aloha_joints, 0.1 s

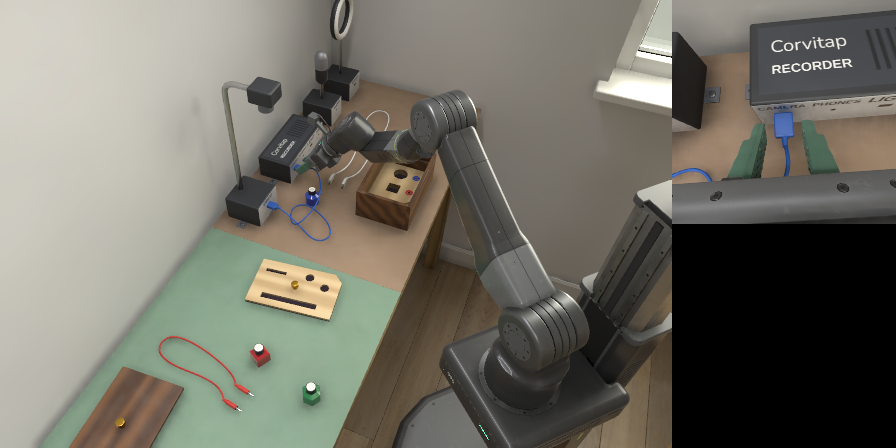R joints 86 67 60 -124 -31 -84, 239 -771 60, 45 -48 -75, -73 -69 0, 34. Torso joints 450. Base. Camera 629 373 1133, -26 -62 -74, -92 39 0
[1.508, 1.168, 1.053, -2.172, -0.538, -1.459, 0.31, 0.450, 0.000, 0.000, 0.000]

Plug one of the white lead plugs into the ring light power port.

[1.523, 1.110, 1.107, -2.175, -0.550, -1.466, 0.31, 0.450, 0.000, 0.000, 0.000]
